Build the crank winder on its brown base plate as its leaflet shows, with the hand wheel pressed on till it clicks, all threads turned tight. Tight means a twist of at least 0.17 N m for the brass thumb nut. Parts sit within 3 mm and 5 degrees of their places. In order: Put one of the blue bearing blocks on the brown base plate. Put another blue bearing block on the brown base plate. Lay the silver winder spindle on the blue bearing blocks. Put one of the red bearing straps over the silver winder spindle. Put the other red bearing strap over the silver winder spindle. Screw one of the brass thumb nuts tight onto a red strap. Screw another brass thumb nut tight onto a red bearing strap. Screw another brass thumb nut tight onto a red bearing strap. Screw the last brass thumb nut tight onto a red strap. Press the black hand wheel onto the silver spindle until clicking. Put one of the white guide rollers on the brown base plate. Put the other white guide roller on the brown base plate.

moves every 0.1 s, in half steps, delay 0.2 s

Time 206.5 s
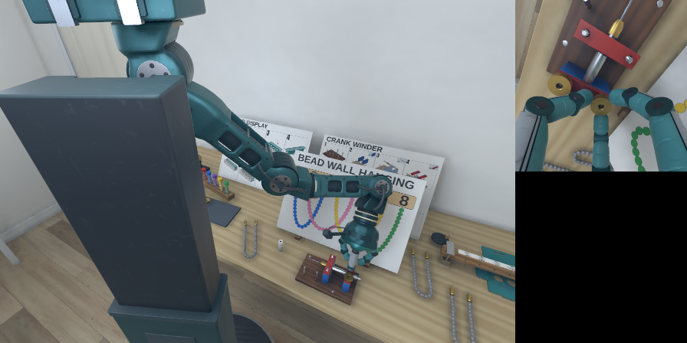C534 R566663371500600500542500591024t500480653i517510653m482511653e511591384

R498500499498384499500i503502500
R498500499499384497500
R498500499501384498500t500501500i499499500m501499500
R498500499501386498500t500505500i496497500m505497500
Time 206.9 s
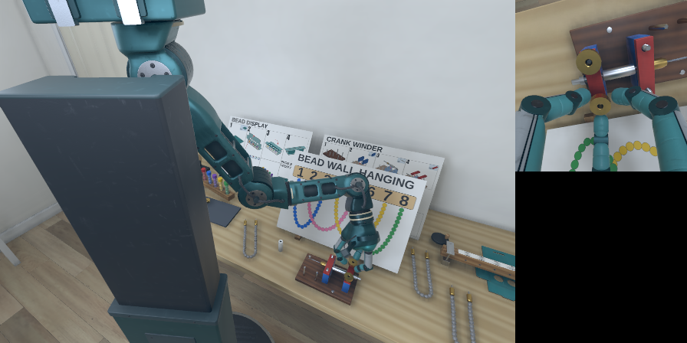C534 R566663371499600499461500592030t500477653i520512653m479512653e496602384

R500500500501388498500
R502500501501420498500t500503500i495497500m505497500
R500500500501472498500t500500499i495497500m505497500
R499502502500530500500i498499500m501499499
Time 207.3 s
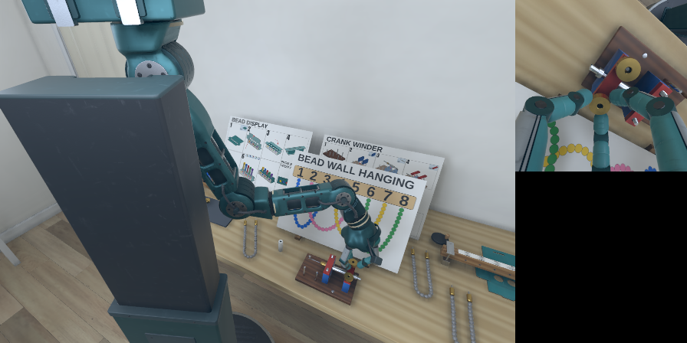C534 R566663371499600499410500543024t500479653i517510653m482510653e485607381

R499502502500576500500t500505498i496498497m506497497
R500502500500602500500t500510497i493496495m509495495
R502500501500612500500t500512496i489494494m512493494
R502500501500616500500i490494495
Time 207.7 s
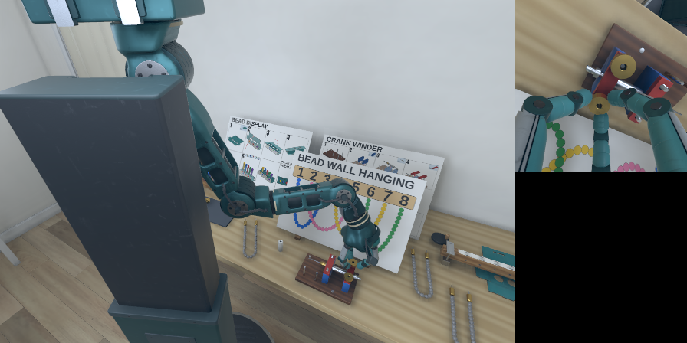C534 R566663371500600500415500553022t500479653i515509653m484509653e485607381

R500500500500616500500
R500500500500616500500
R501500498501616503500
R501500498501616503500
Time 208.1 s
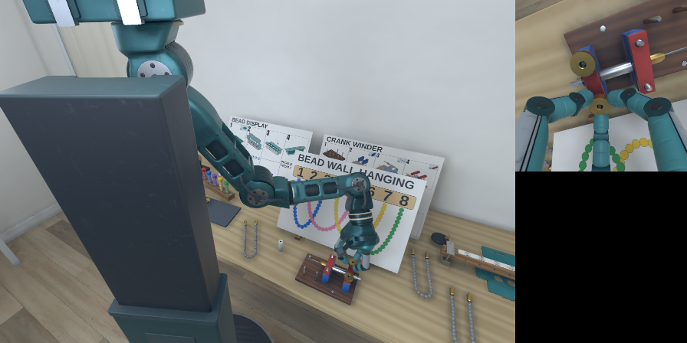C534 R566663371500600500491500600020t500481653i515508652m484509653e497601384

R501498498499616502500
R498498499500590500500t500505498i495497497m506496497
R498498499502534501500t500501500i499500500m501500500
R498500499502476501500t500499500i501500500m499500500
